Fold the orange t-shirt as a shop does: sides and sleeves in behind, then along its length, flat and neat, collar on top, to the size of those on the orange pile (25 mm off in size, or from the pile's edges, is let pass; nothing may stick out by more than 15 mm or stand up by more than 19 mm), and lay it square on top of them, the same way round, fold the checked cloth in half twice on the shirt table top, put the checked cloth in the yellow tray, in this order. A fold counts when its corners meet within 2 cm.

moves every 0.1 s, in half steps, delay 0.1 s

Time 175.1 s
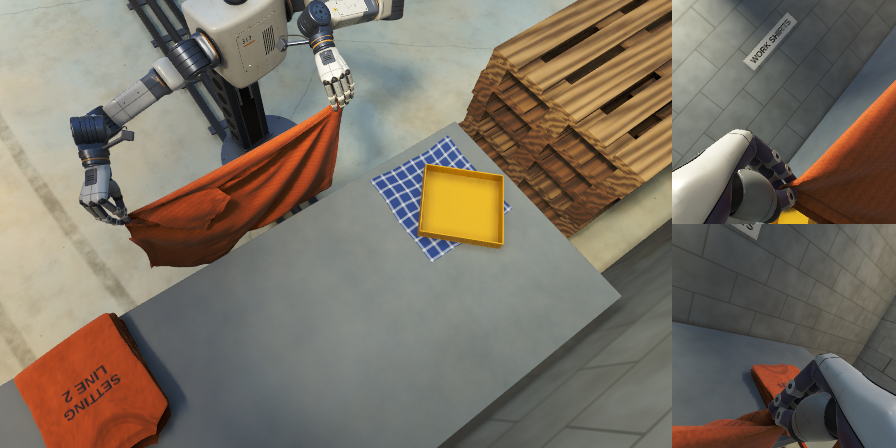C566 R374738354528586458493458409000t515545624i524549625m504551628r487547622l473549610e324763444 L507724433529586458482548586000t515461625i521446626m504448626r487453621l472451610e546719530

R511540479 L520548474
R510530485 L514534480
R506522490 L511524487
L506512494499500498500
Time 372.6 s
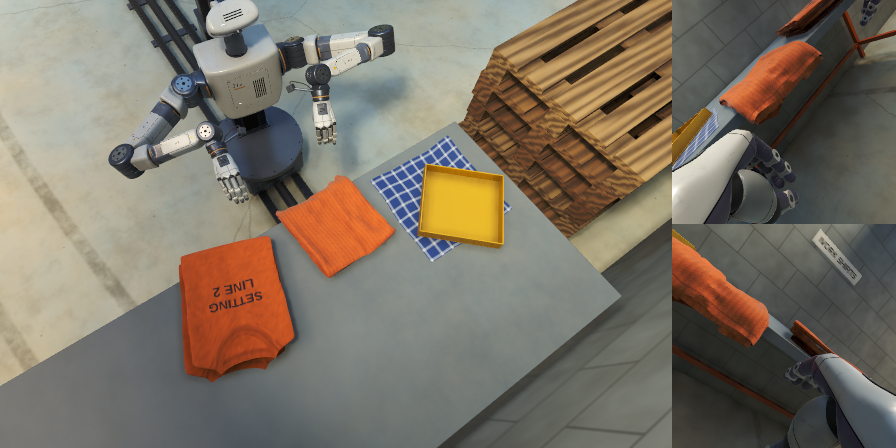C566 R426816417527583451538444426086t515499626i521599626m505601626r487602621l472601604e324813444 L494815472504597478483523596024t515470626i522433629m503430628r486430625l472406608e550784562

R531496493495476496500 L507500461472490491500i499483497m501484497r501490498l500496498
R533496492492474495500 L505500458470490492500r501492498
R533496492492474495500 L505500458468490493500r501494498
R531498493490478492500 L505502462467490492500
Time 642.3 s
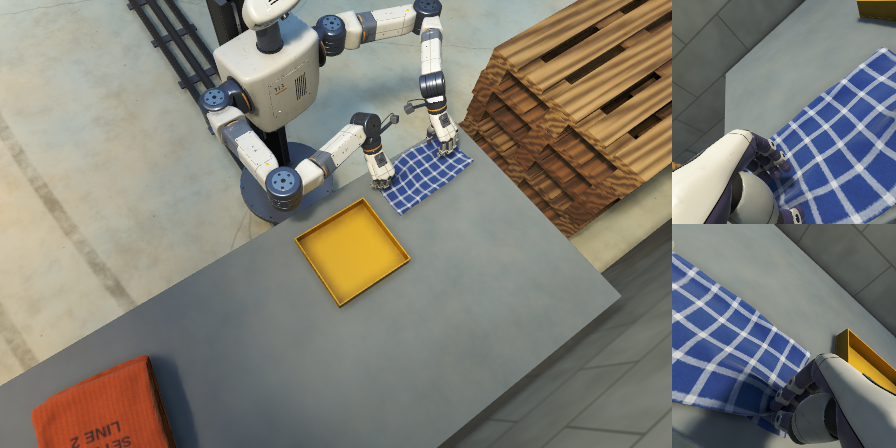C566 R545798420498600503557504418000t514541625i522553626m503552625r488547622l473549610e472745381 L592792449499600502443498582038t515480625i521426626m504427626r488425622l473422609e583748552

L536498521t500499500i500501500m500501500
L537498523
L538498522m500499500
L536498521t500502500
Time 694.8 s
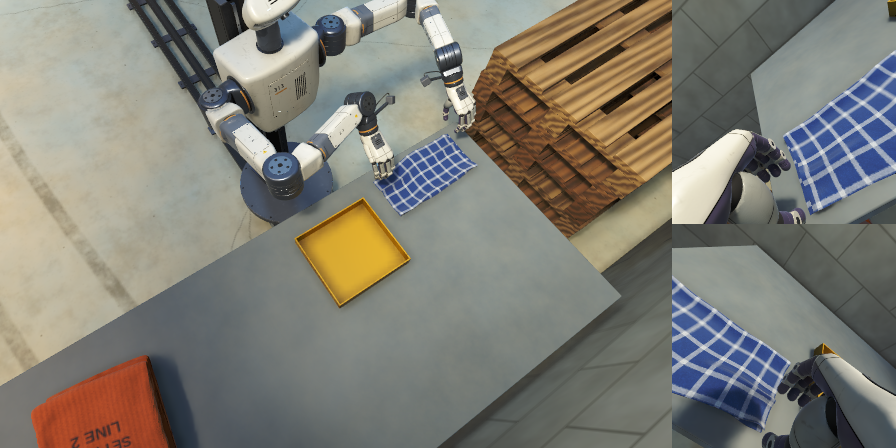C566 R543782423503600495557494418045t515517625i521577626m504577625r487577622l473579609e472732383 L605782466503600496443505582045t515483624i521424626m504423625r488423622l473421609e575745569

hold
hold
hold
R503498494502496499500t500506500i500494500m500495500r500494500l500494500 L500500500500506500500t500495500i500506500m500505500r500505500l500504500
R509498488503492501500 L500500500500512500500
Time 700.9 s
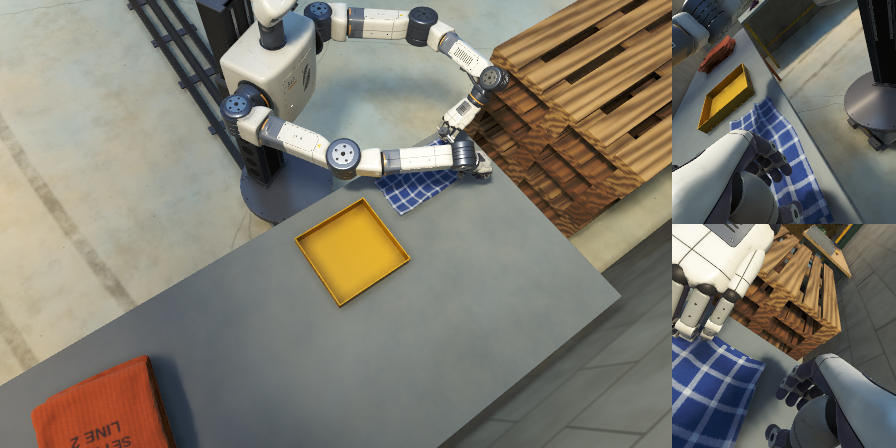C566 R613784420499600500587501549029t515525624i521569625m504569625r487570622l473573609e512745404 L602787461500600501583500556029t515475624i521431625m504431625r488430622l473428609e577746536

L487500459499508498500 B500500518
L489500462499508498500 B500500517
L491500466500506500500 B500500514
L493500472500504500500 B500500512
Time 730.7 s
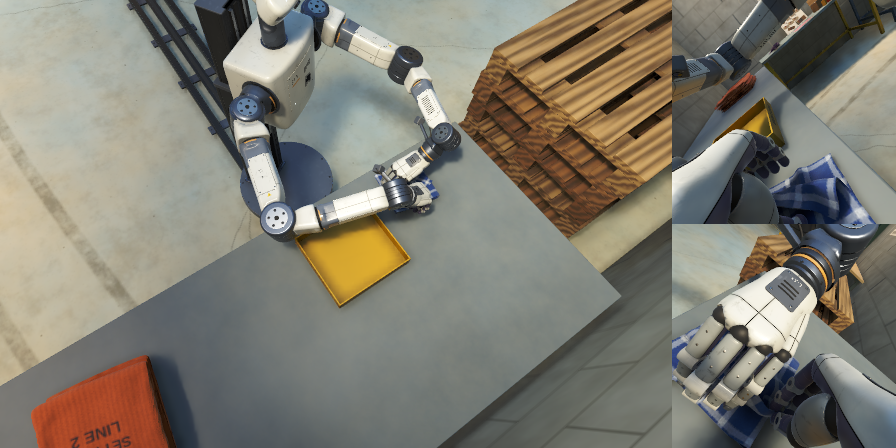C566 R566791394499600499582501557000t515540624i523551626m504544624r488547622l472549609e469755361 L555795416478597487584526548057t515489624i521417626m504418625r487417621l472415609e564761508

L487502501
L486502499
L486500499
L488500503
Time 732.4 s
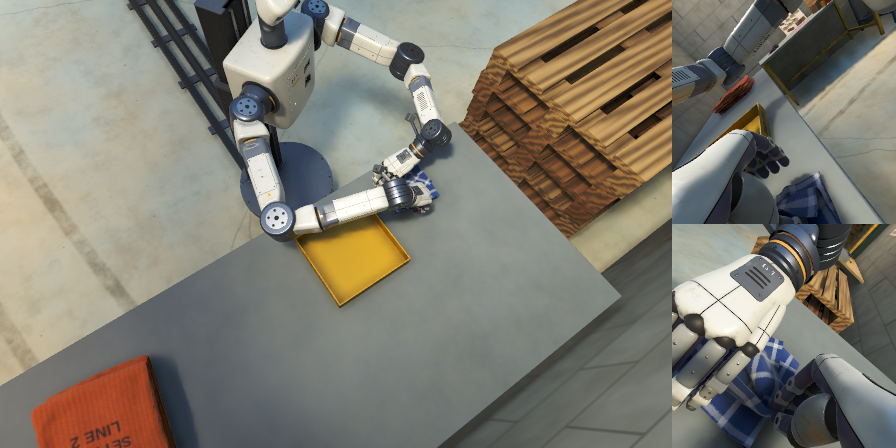C566 R566791394499600499582501557000t515540624i523551626m504544624r488547622l472549609e469755361 L548796420478597487584526548057t515489624i521417626m504418625r487417621l472415609e566762513

L495500503
L493500504
L491500508
L489500509
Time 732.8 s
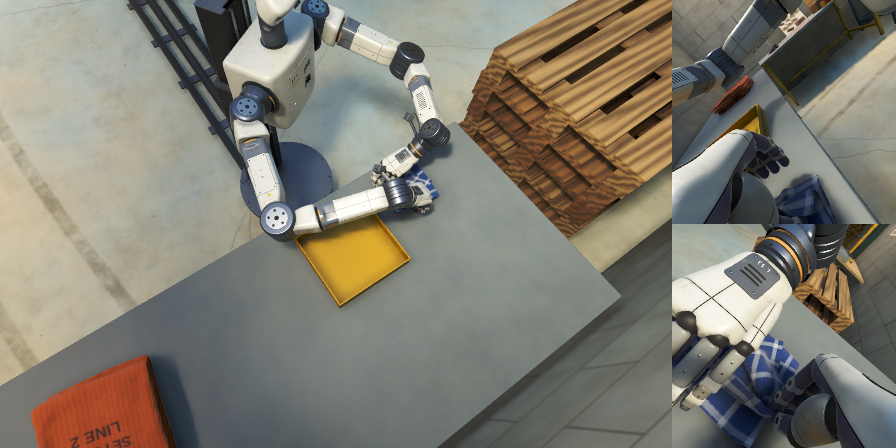C566 R566791394499600499582501557000t515540624i523551626m504544624r488547622l472549609e469755361 L547796420478597487584526548057t515489624i521417626m504418625r487417621l472415609e567762514

L489500509
L490500506
L493500504
hold
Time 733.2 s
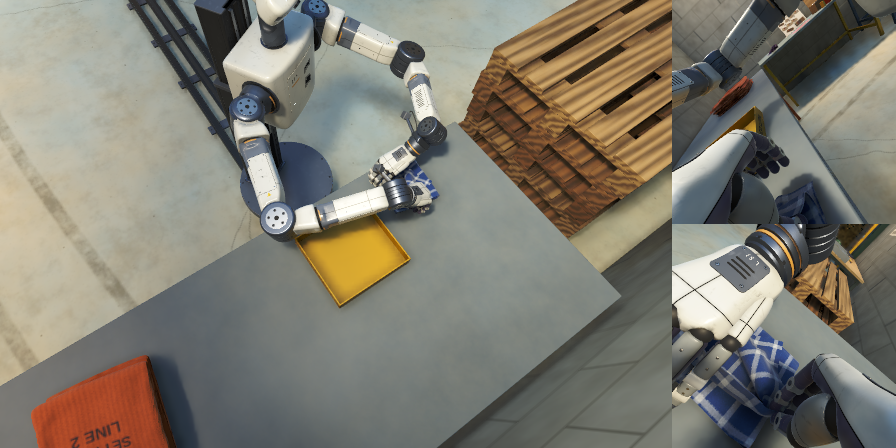C566 R566791394499600499582501557000t515540624i523551626m504544624r488547622l472549609e469755361 L545796422478597487584526548057t515489624i521417626m504418625r487417621l472415609e567763516

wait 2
L503500501502500499500t500494500i500504499m500505500r500505500l500506500
L506500503504500495500
L508500505505500492500t500494500i500505499r500505500l500506500
L508502505505500492500t500496500i500505500m500505500r500505500l500506500
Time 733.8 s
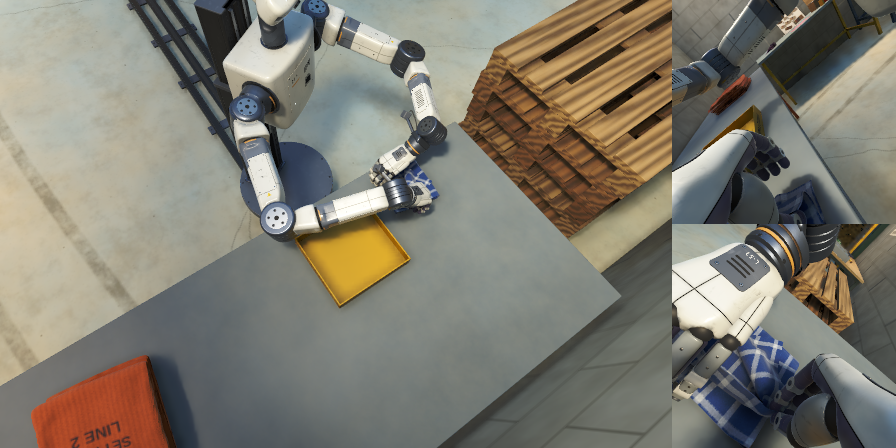C566 R566791394499600499582501557000t515540624i523551626m504544624r488547622l472549609e469755361 L545796422480597489585523548048t515484624i521421625m504422625r487421621l472420609e567762516

L508504505505500492500t500496500r500505500l500506500
L508502505505500492500i500504500m500504500r500505500l500506500
L508502505505502492500t500497500i500504500m500504500r500505500l500506500
L508502505503502494500t500497500i500504500m500504500r500505500l500506500
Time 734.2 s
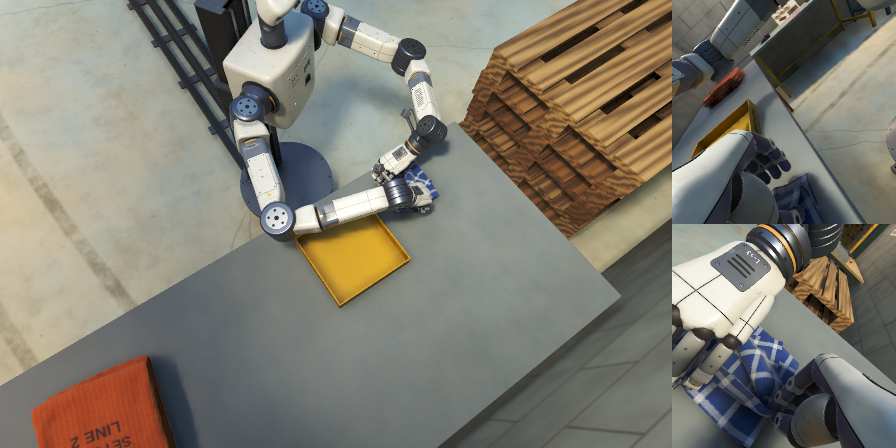C566 R566791394499600499582501557000t515540624i523551626m504544624r488547622l472549609e469755361 L547796424485599492586517549039t515480624i521426625m504426625r487427621l472427609e568760516

L505502504t500496500i500504500m500504500r500505500l500505500
L502500503501500497500t500496500i500503500m500504500r500505500l500505500
Lt500496500i500504500m500504500r500505500l500505500
Lt500496500m500504500r500505500l500505500
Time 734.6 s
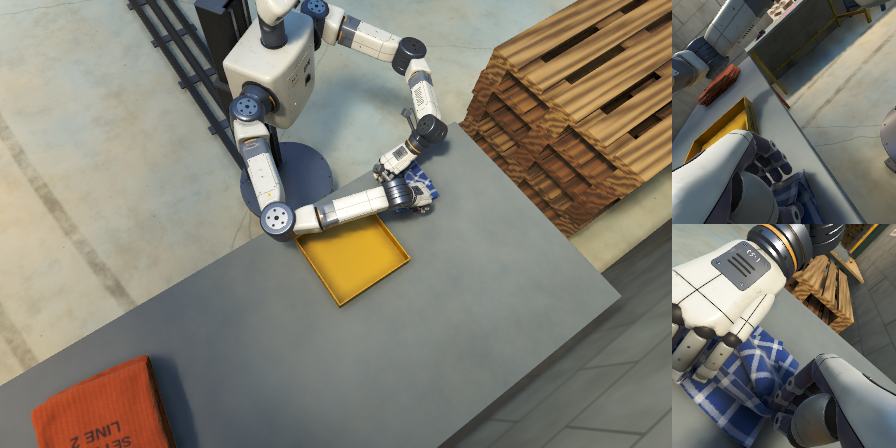C566 R566791394499600499582501557000t515540624i523551626m504544624r488547622l472549609e469755361 L548797424488599493586514548031t515476624i521430625m504431625r487433621l472434609e568759516

Lt500496500i500503500m500504500r500505500l500505500
Lt500496500i500503500m500504500r500505500l500505500
Lt500496500i500503500m500504500r500505500l500505500
Lt500496500i500503500m500504500r500505500l500505500
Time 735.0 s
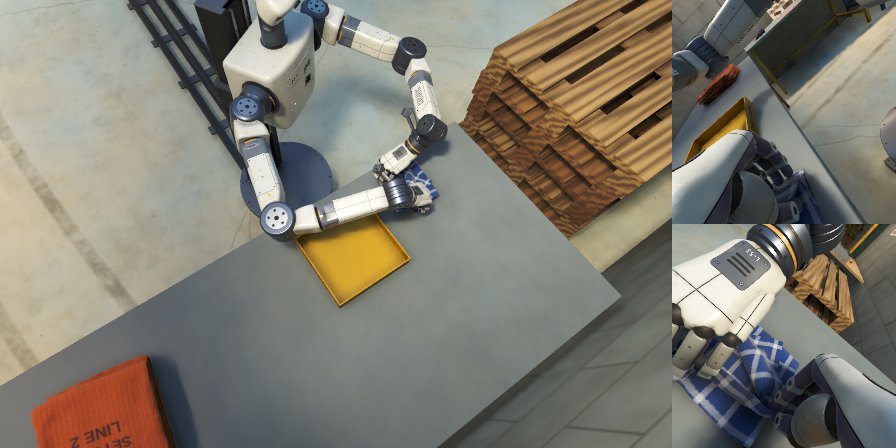C566 R566791394499600499582501557000t515540624i523551626m504544624r488547622l472549609e469755361 L548797424488599493586514548022t515472624i521434625m504436625r487439622l472440609e568759516

Lt500496500i500503500m500504500r500505500l500505500
Lt500496500i500503500m500504500r500505500l500505500
Lt499496500i500504500m500504500r500505500l500505500
Lt499496500m500504500r500505500l500505500
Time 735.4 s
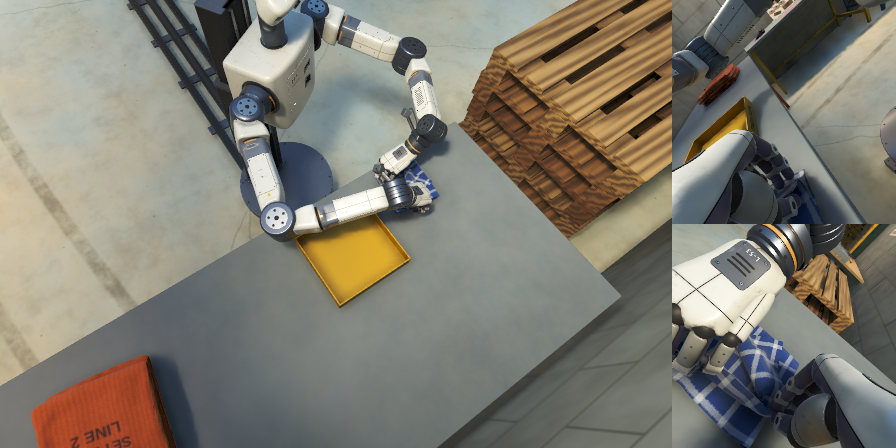C566 R566791394499600499582501557000t515540624i523551626m504544624r488547622l472549609e469755361 L548797424488599493586514548013t516467624i521438625m504441625r487445622l472446609e568759516

Lt500495500i500504500m500505500r500505500l500504500
Lt500495500i500504500m500505500r500505500
Lt500495500i500504500m500505500r500504500
Lt500495500i500504500m500505500
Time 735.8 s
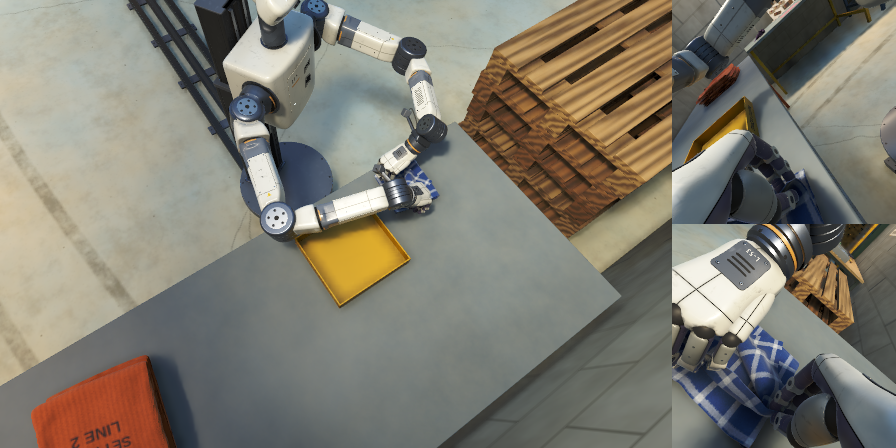C566 R566791394499600499582501557000t515540624i523551626m504544624r488547622l472549609e469755361 L548797424488599493586514548003t515462624i521443625m504447625r487451622l472451609e568759516

Lt500495500i500504500m500505500
Lt500495500i500504500m500505500
Lt500493500i500505500
Li500506500
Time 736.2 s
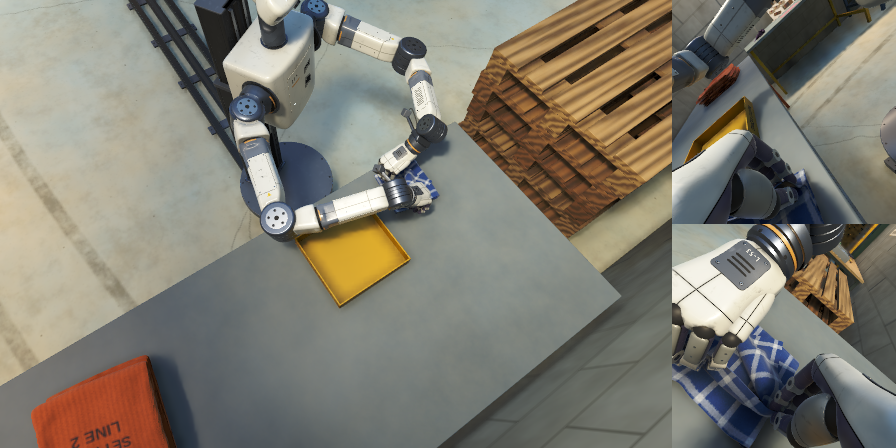C566 R566791394499600499582501557000t515540624i523551626m504544624r488547622l472549609e469755361 L548797424488599493586514548000t515460626i522446626m504450627r487453622l472451609e568759516

Lt500497499i499507499
Lt501491498i499504499m501504498
Lt501483495i499507497m501506497
Lt502476492i499509496m501507496
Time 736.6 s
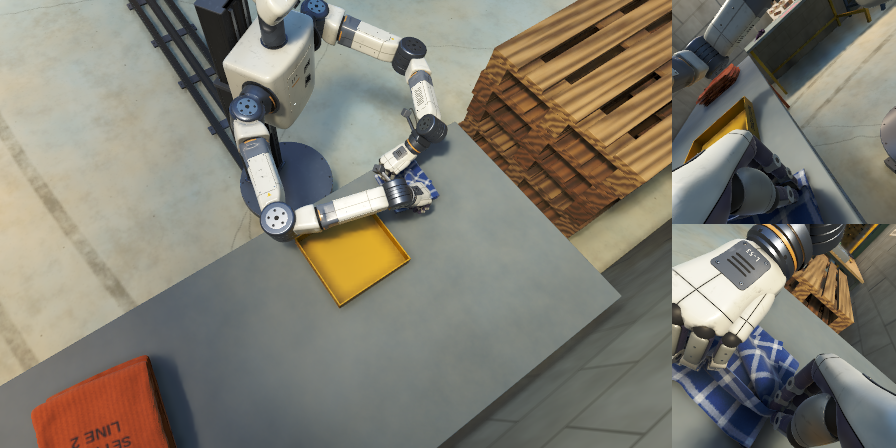C566 R566791394499600499582501557000t515540624i523551626m504544624r488547622l472549609e469755361 L548796424488599493586514548000t515460626i521448626m504450627r487453622l472451609e568759516

Lt502474491i499512495m501508496
hold
Lt502477491
hold
R500500500502500499500 L503496501
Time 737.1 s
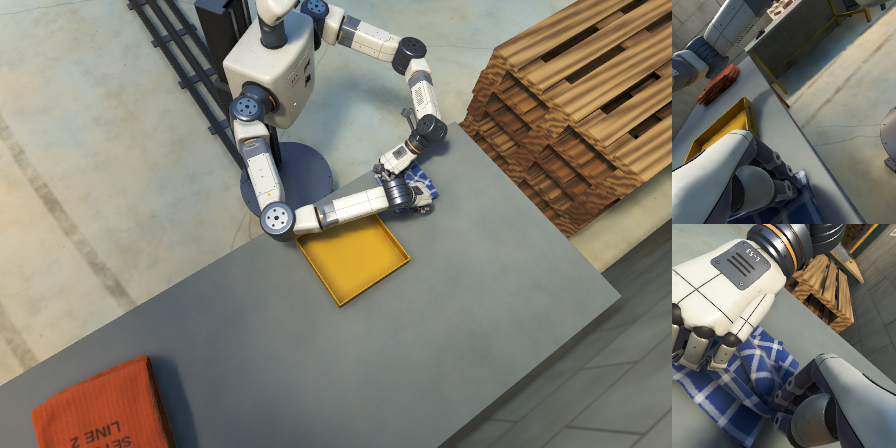C566 R566791394499600499582501557000t515540624i523551626m504544624r488547622l472549609e469755361 L548796424488599493586514548000t515457626i523447626m505449627r487453622l472451609e568759516

L504494502502502499500
R499500498502502499500 L506490503
R497500499502504496500 L508488505501504497500
R498500501502504496500 L511484507501504497500
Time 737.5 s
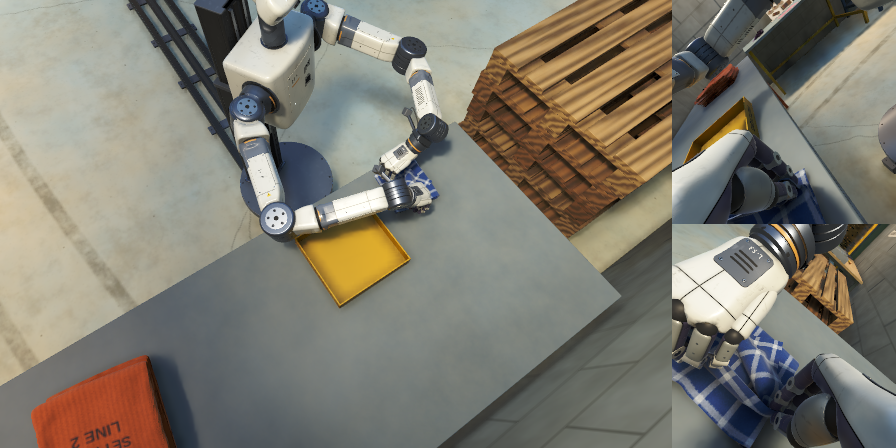C566 R566791394500600500583500556000t515540624i523551626m504544624r488547622l472549609e469755361 L549795425488599494587513548000t515457625i523447626m505450627r487453622l472451609e568758516

R497500502502504496500 L513484511501504497500
R497500502503506494500 L514484512501504497500
R495504499505506492500 L514490512e505484504
R488508495507508489500 L511502510502502499500
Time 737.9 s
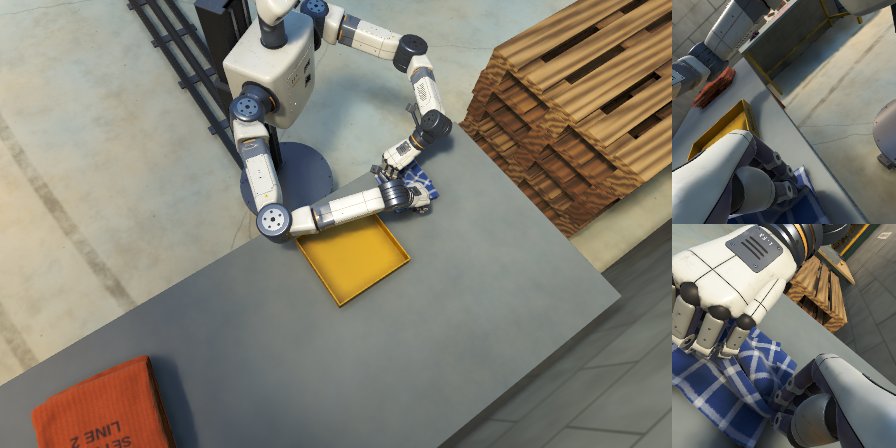C566 R565791394503600502584496554000t515540624i523551626m504544624r488547622l472549609e466756360 L551792427490599495589511545000t515457625i523447626m505450627r487453622l472451609e569756517

R484512493508508486500 L505512509
R482514492506508487500 L496520505
R483514494506508490500 L490518499
R484512493506506490500 L490516494
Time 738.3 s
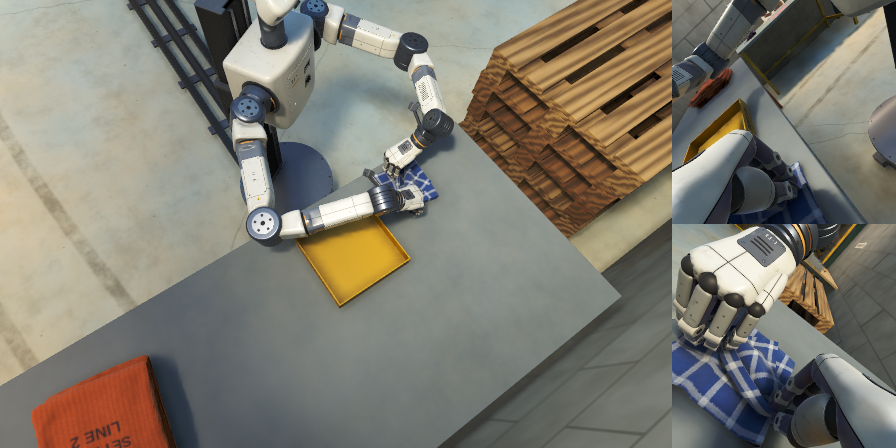C566 R563793394512599507586486549000t515540624i523552626m504544624r488547622l472549609e459758358 L552794428490599496589511544000t515457625i523447626m505450627r487452622l472450609e569756518

R489510493505506492500 L491512496
R492508495503504494500 L494510497
R495506499 L495506499
L497504499
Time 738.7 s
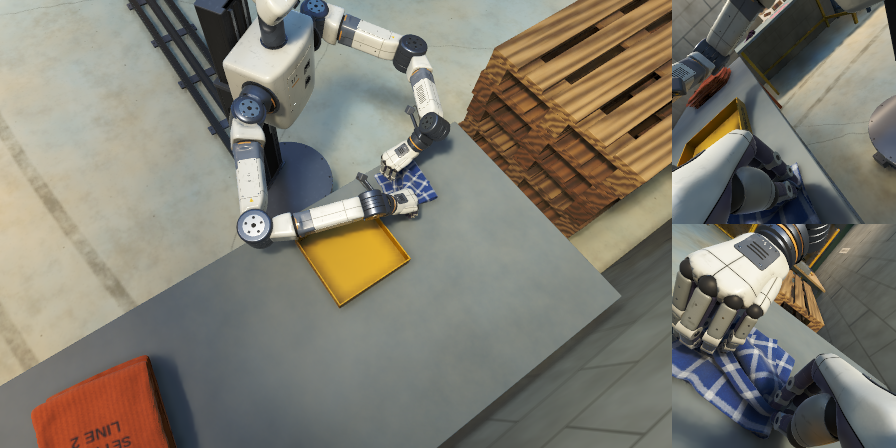C566 R561795393518598509587480544000t515540624i523552626m504544624r488547622l472549609e453760357 L550796428490599496589511544000t515457625i523447626m505450627r487452622l472450609e568757517

hold
hold
hold
hold
R503496501500502500500e502492499 L503496501
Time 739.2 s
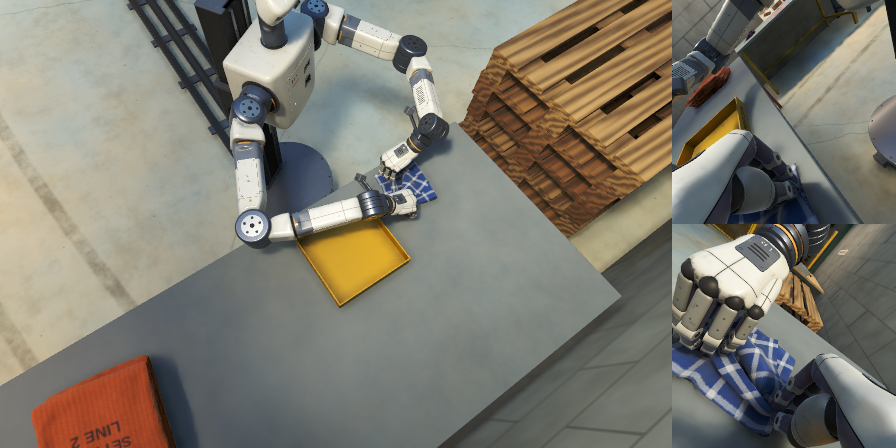C566 R560796393518598509587479544000t515540624i523552626m504544624r488547622l472549609e452760357 L550797427490599496589511544000t515457625i523447626m505450627r487452622l472450609e568758517

R505492501499502503500e509488499 L505492501499500498500
R511484503499502505500 L508486502501500497500
R516480507497502506500 L509482504501500497500
R519476509495502508500 L512476505501502497500
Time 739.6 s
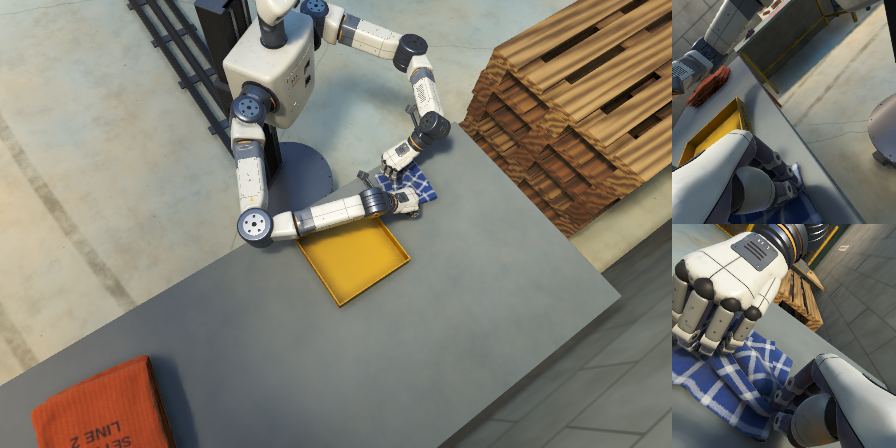C566 R562794393516598508588482543000t515540624i523552626m504544624r488547622l472549609e454758357 L551795428491600496589509544000t515457625i523447626m505450627r487452622l472450609e569757517

R521474511496502509500 L516474507501502497500
R523472512496500509500 L517472509501500497500
R526470513497500506500 L519474509501500497500
R526472513 L521474508
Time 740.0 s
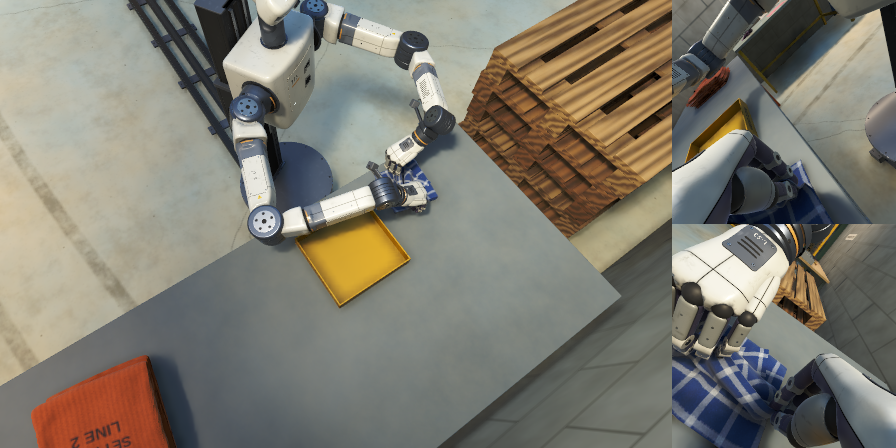C566 R566788395510599505590488543000t515540624i523552626m504544624r488547622l472549609e461756358 L554790429493600496590508544000t515457625i523447626m505450627r487452622l472451609e569754517

R526474513 L521476508
R526474513 L522476510
R526474513 L523478512
R528476512 L523480512
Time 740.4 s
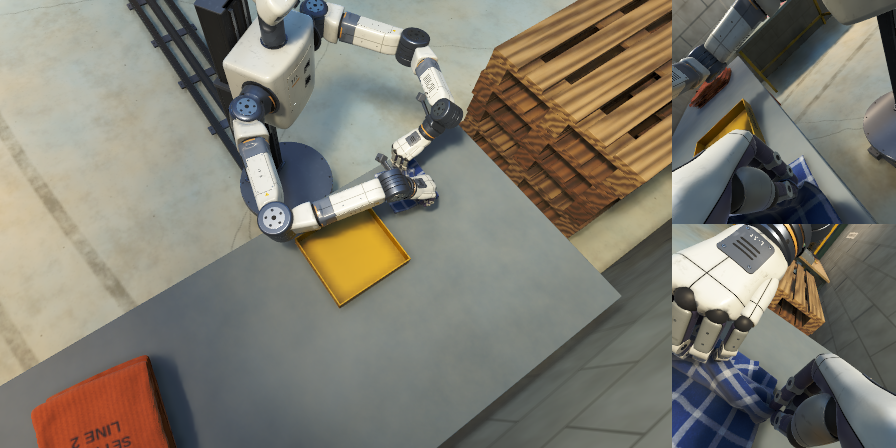C566 R571783398510599505590489543000t515540624i523551626m504544624r488547622l472549609e468754360 L559785431494600496590507544000t515457625i523447626m505450627r487452622l472451609e570751518

R529476513 L525480511
R529480513 L526482513e503480505
R530482515 L526482513e502482508
R531482514 L529484513
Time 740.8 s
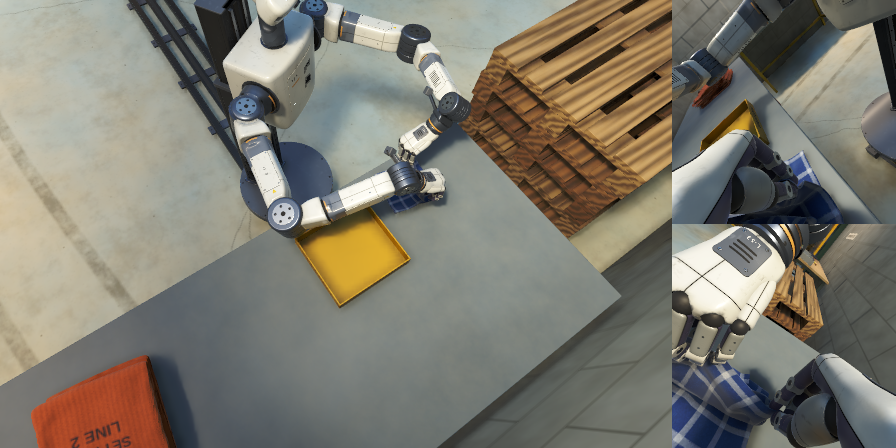C566 R577778400510599505590489543000t515540624i523551626m504544624r488547622l472549609e475752362 L564781434494600496590507544000t515457625i523447626m505450627r487452622l472451609e570748519

R531484514e534484515 L528486512
R533484513 L529490513
R532486516 L527490514
R533488517 L530492515
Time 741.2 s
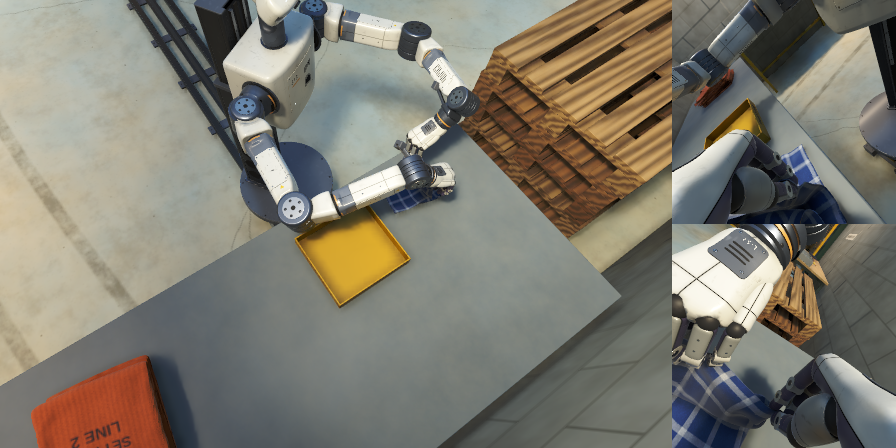C566 R584775403510599505590489543000t515540624i523551626m504544624r488547622l472549609e481750365 L570778436494600496590507544000t515457625i523447626m505450627r487452622l472451609e570746520

R534490515 L529492513
R530492512 L525494511
R523494512 L521496508
R517494509 L516498507
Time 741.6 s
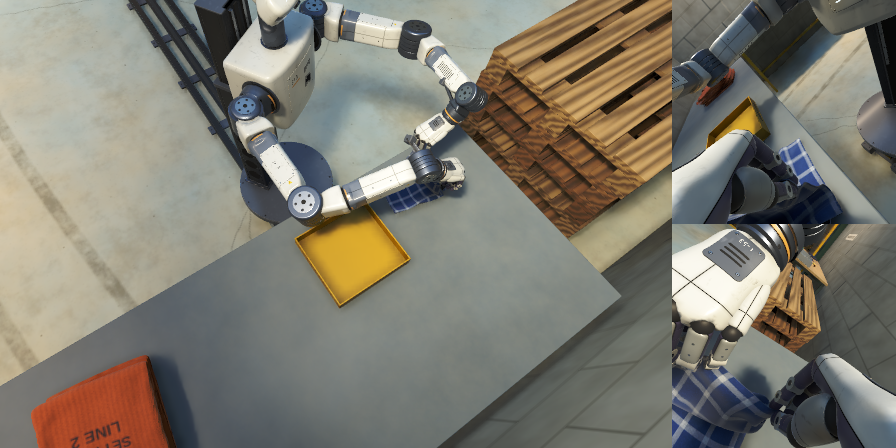C566 R590773406510599505590489543000t515540624i523551626m504544624r488547622l472549609e488748369 L575777439494600496590507544000t515457625i523447626m505450627r487452622l472451609e570745520

R512496505 L512498505
R506498503 L506498503
hold
hold
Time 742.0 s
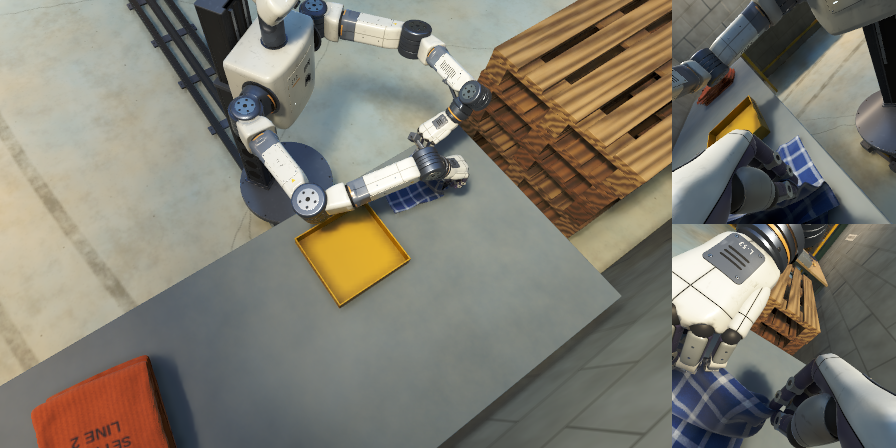C566 R592772407510599505590489543000t515540624i523551626m504544624r488547622l472549609e491748371 L577776440494600496590507544000t515457625i523447626m505450627r487453622l472451609e570745520

hold
R496500498 L496500498
R492502495 L494502497
R487504494 L487502494
R483506494 L484504493
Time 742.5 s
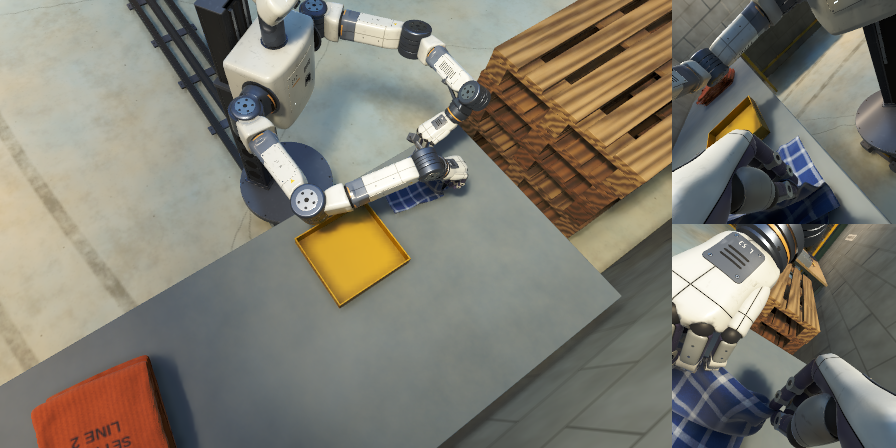C566 R591773407510599505590489543000t515540624i523551626m504544624r488547622l472549609e490748371 L576777440494600497590507544000t515457625i523447626m505450627r487453622l472451609e570745520

R476506491498500501500 L481504491
R474508487 L477506488
R471508487 L474506487500502500500
R472510488 L474508487
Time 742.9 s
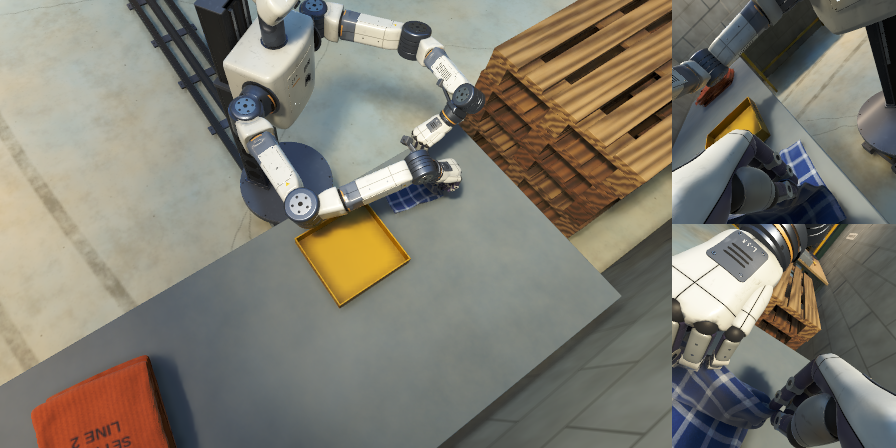C566 R586774405509599504590490543000t515540624i523551626m504544624r488547622l472549609e486749368 L572778437494600497590507543000t515457625i523447626m505450627r487453622l472451609e570746520

R472510488 L475508489
R474512487 L476510491
R474514487 L478512490e500500500
R474516487 L478512490
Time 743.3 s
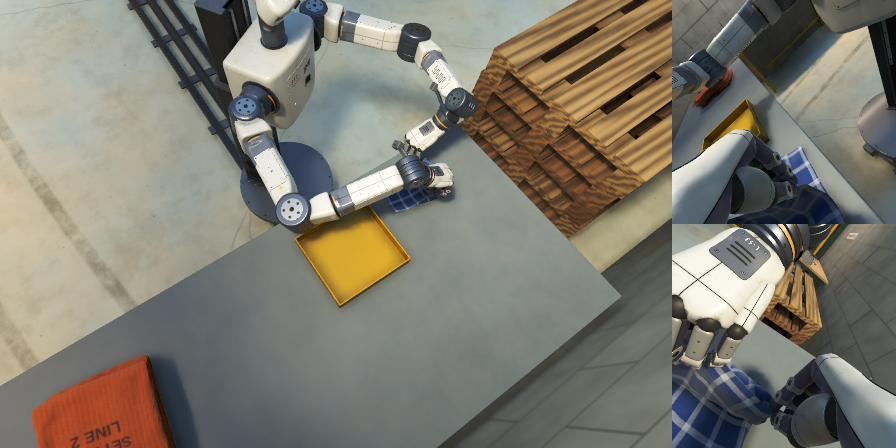C566 R581776402510599504590490543000t515540624i523551626m504544624r488547622l472549609e480750365 L567779435494600497590507543000t515457625i523447626m505450627r487453622l472451609e570747519

R475516489 L478512490
R475516489 L478514490
R475518489e472500488 L478516490
R477518488 L479516489
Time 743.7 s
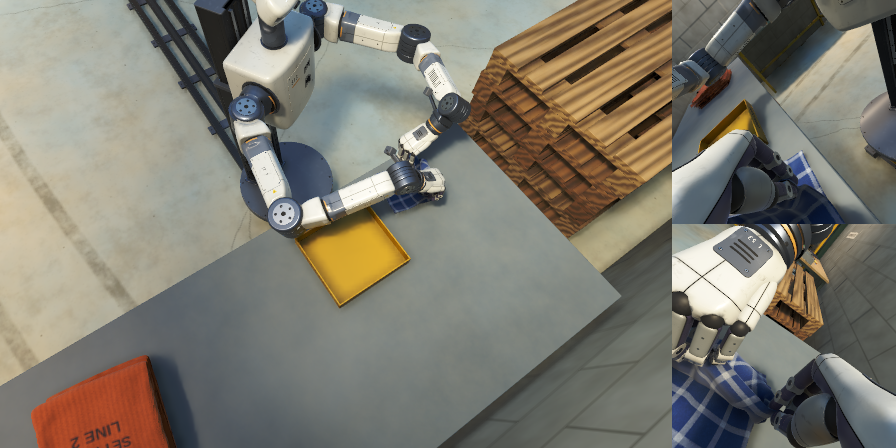C566 R576780400510599504590490543000t515540624i523551626m504544624r488547622l472549609e475752363 L563782433494600497590507543000t515457625i523447626m505450627r487453622l472451609e570748519

R477518488 L481518491
R478520490 L479518492
R478520490 L479518492
R479522492 L481520491
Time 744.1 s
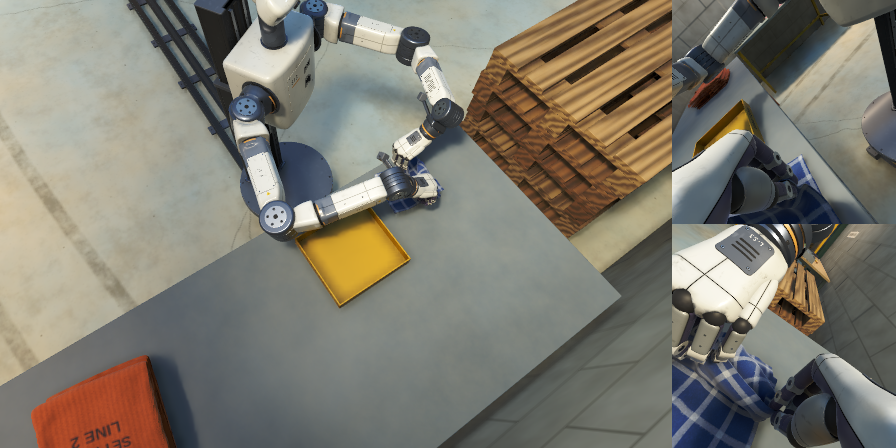C566 R571783398510599504590490543000t515540624i523551626m504544624r488547622l472549609e469753360 L558786431494600497590507543000t515457625i523447626m505450627r487453622l472451609e570750518

R478524490 L483520491
R479522492502500499500 L483520491
R479522489502500496500 L483522494
R481524491501500495500 L483522494
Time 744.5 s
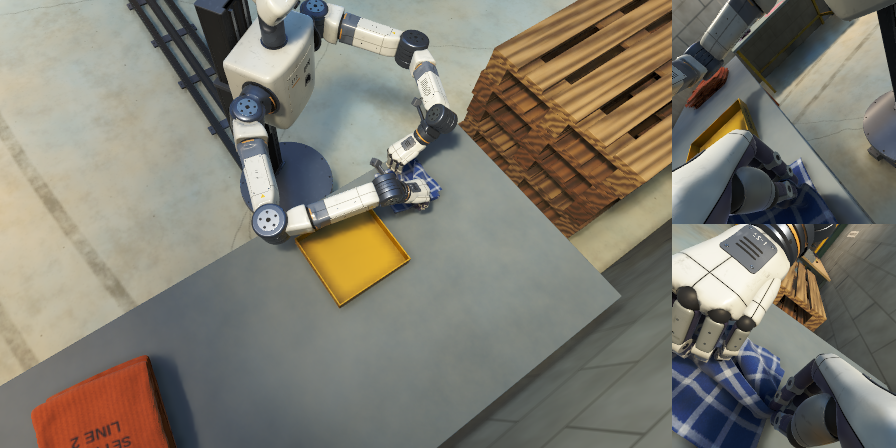C566 R567788396510599505590489543000t515540624i523551626m504544624r488547622l472549609e464755359 L555790429494600497590507543000t515457625i523447626m505450627r487453622l472451609e569752517

R481524491503500494500 L484522493
R481526491505500492500 L484522493
R483522491505500492500 L487522494
R486518492503500494500 L490518494
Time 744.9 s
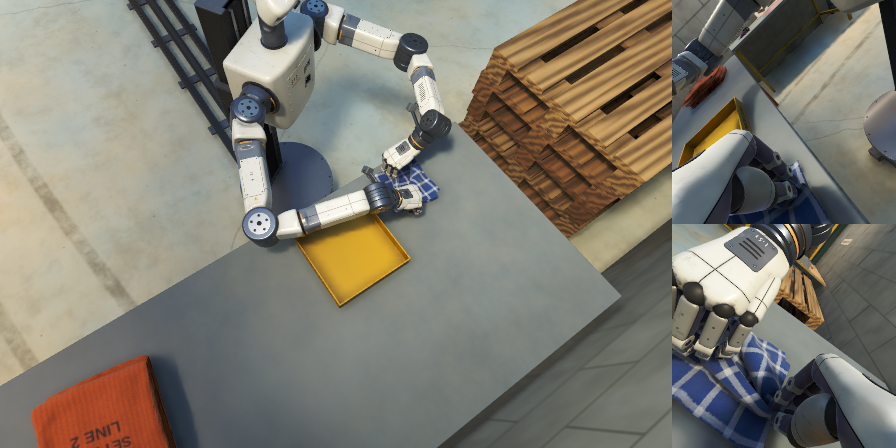C566 R563793394515599507589483542000t515540624i523552626m504544624r488547622l472549609e457758358 L552794428494600497590507543000t515457625i523447626m505450627r487453622l472451609e569755516

R489514497501500495500 L492512495
R494510497502500496500 L494508497
R496506498
R499502498
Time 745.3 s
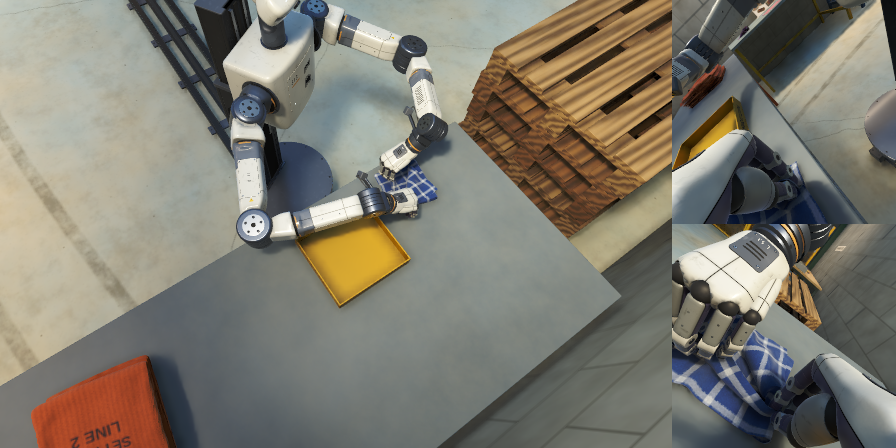C566 R561796393518598509588480542000t515540624i523552626m504544624r488547622l472549609e453759357 L550797427494600497590507543000t515457625i523447626m505450627r487453622l472451609e568757516

L500502500
hold
L500500500502500499500
hold
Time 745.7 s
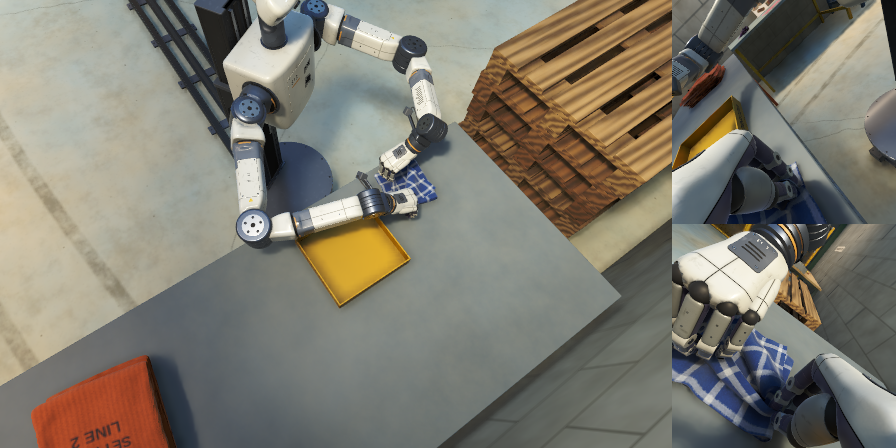C566 R561796393518598509588480542000t515540624i523552626m504544624r488547622l472549609e453759357 L550797427494600497590507543000t515457625i523447626m505450627r487453622l472451609e568757516

hold
R500500500499500498500 L497500499498500501500t501482493i498509496m499506496r500498500l499498500
Lt500498498i498497499m499493499r500493500l498492501
R497502499501500497500 L494500497498500504500t500518500i499484500m499482499r499474502l498481501
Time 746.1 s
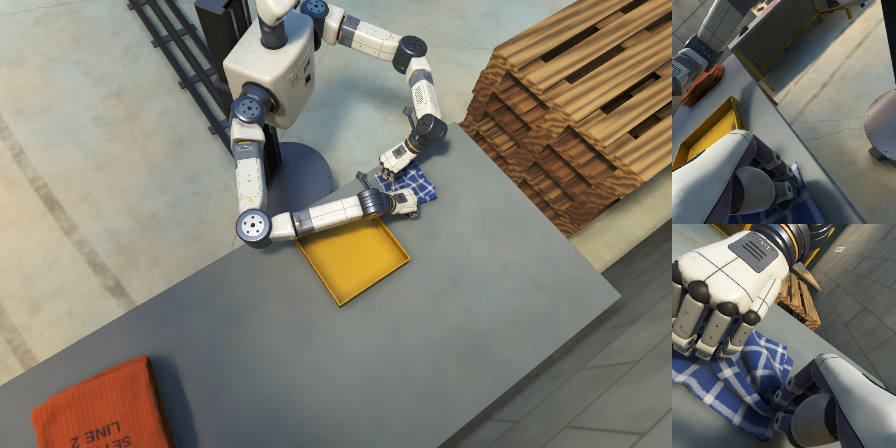C566 R561796393519598509588479542000t515540624i523552626m504544624r488547622l472549609e452759357 L550797427494600497590507543000t515457625i523446626m504449627r487452622l472450609e568757515

R496502498 L491498496499500505500t501523499i499480499m501479499r499475500l500479500
R496502498501500497500 L487498494498500508500t501526499i499483499m501483499r500481500
R496500498502500496500 L487498494497500506500t500514499m500490499r501493498l501491499e499502498
R495502496503500494500 L485500495497500506500t499505500i500497500m500496500l501494499e499504498
